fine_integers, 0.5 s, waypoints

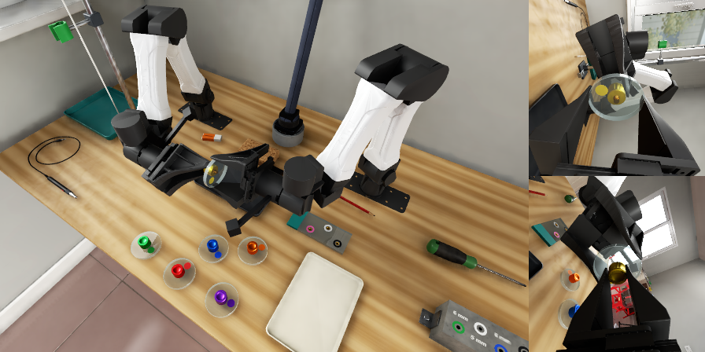R 345 -7 180, 0 100 1, 27 -1 96, 24. L 352 16 180, -1 -100 0, -29 0 96, 69. Camera 618 312 634, -53 -35 -77, -54 84 -1
34521,-749,18012,-2848,-20673,-20858,2406,35174,1578,17995,15594,-2378,2250,6856

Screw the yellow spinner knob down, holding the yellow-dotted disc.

34500,-781,18154,-3533,-20105,-20353,1379,35081,1555,18127,15533,-3174,3057,5856
